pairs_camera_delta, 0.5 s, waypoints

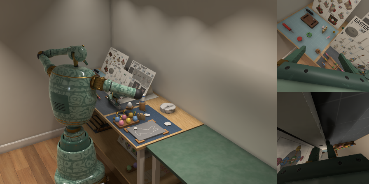R -265 72 2980, -41 32 86, -84 24 -49, 23. L -549 -281 3045, 31 48 82, 88 19 -44, 110. Base. Camera 1368, 0 -90 -43

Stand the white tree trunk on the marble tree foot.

R: position x=+11 y=-57 z=-25 rotation rx=-1.4 ry=+3.7 rz=+3.0 grip=-23 | L: position x=+0 y=+0 z=+0 rotation rx=+0.1 ry=+0.0 rz=+0.0
